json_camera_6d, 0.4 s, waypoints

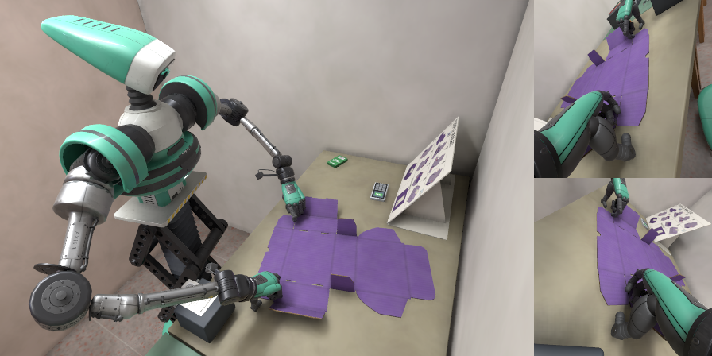R 1 356 910, 19 79 58, 69 -53 50, 26, tips 16 19 106, 16 75 107, 6 44 75, -10 40 66, -21 39 59. L 98 154 1199, 15 87 47, -23 -43 87, 25, tips 17 -19 106, 16 -75 107, 6 -44 75, -10 -40 66, -22 -39 60. Base. Camera 792, -10 -83 -55
{"right": {"position": [0.001, 0.356, 0.910], "rotation": [-0.701, -0.309, 0.643, 0.689, -0.528, 0.497], "gripper": 0.026, "thumb": [0.016, 0.019, 0.106], "index": [0.016, 0.075, 0.107], "middle": [0.006, 0.044, 0.075], "ring": [-0.010, 0.040, 0.066], "little": [-0.021, 0.039, 0.059]}, "left": {"position": [0.098, 0.154, 1.199], "rotation": [-0.962, 0.236, -0.138, -0.231, -0.434, 0.871], "gripper": 0.025, "thumb": [0.017, -0.019, 0.106], "index": [0.016, -0.075, 0.107], "middle": [0.006, -0.044, 0.075], "ring": [-0.010, -0.040, 0.066], "little": [-0.022, -0.039, 0.060]}, "base": [0.000, 0.000, 0.000]}

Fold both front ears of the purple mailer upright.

{"right": {"position": [0.008, 0.349, 0.922], "rotation": [-0.700, -0.311, 0.643, 0.689, -0.529, 0.495], "gripper": 0.026, "thumb": [0.016, 0.019, 0.107], "index": [0.016, 0.075, 0.107], "middle": [0.006, 0.044, 0.074], "ring": [-0.010, 0.040, 0.066], "little": [-0.022, 0.040, 0.059]}, "left": {"position": [0.094, 0.164, 1.186], "rotation": [-0.960, 0.235, -0.151, -0.241, -0.425, 0.872], "gripper": 0.027, "thumb": [0.016, -0.018, 0.107], "index": [0.016, -0.074, 0.108], "middle": [0.006, -0.043, 0.073], "ring": [-0.010, -0.040, 0.066], "little": [-0.021, -0.039, 0.059]}, "base": [0.001, 0.000, 0.001]}
